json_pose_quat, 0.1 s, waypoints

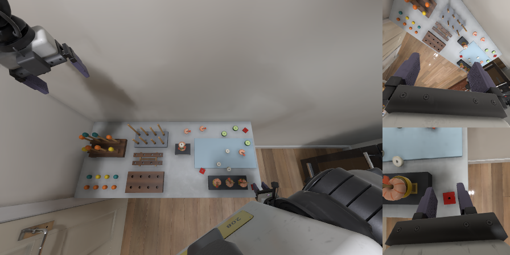R -7 -347 72, 62 -26 -74, -38 -92 0, 40. L 593 134 637, 0 0 -100, 0 -100 0, 94. Base. Head -30 69. Camera 208 -28 925, 31 -18 -93, -50 -86 0
{"right": {"position": [-0.007, -0.347, 0.072], "rotation": [0.073, 0.914, -0.182, 0.356], "gripper": 0.040}, "left": {"position": [0.593, 0.134, 0.637], "rotation": [0.000, 1.000, 0.000, 0.000], "gripper": 0.094}, "base": [0.000, 0.000, 0.000], "head": [-0.526, 1.200]}

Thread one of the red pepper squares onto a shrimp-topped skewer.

{"right": {"position": [-0.007, -0.347, 0.068], "rotation": [0.072, 0.914, -0.190, 0.352]}, "left": {"position": [0.593, 0.133, 0.637]}, "base": [0.000, 0.000, 0.001], "head": [-0.513, 1.193]}
